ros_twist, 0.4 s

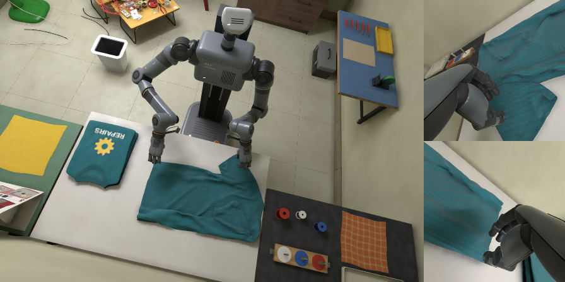R 592 -189 96, 13 1 -99, 99 2 13, 30, tips 17 24 123, 26 70 124, 6 70 125, -15 71 121. L 488 240 94, 2 1 -100, -89 -45 -2, 30, tips 17 -23 123, 26 -70 125, 6 -70 124, -15 -70 121. Base. Camera 948 31 1324, -40 2 -92, -24 96 13

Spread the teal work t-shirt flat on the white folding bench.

right_twist: {linear: {x: -0.001, y: 0.003, z: -0.022}, angular: {x: 0.01, y: 0.02, z: 0.00}}
right_gripper: {position: 0.029}
right_thumb: {thumb_x: 0.000, thumb_y: 0.000, thumb_z: 0.000}
right_index: {index_x: 0.000, index_y: 0.000, index_z: 0.000}
right_middle: {middle_x: 0.000, middle_y: 0.000, middle_z: 0.000}
right_ring: {ring_x: 0.000, ring_y: 0.000, ring_z: 0.000}
left_twist: {linear: {x: 0.008, y: 0.010, z: -0.023}, angular: {x: 0.01, y: -0.03, z: -0.67}}
left_gripper: {position: 0.030}
left_thumb: {thumb_x: 0.000, thumb_y: 0.000, thumb_z: 0.000}
left_index: {index_x: 0.000, index_y: 0.000, index_z: 0.000}
left_middle: {middle_x: 0.000, middle_y: 0.000, middle_z: 0.000}
left_ring: {ring_x: 0.000, ring_y: 0.000, ring_z: 0.000}
cmd_vel: {linear: {x: 0.000, y: 0.000}, angular: {z: 0.000}}
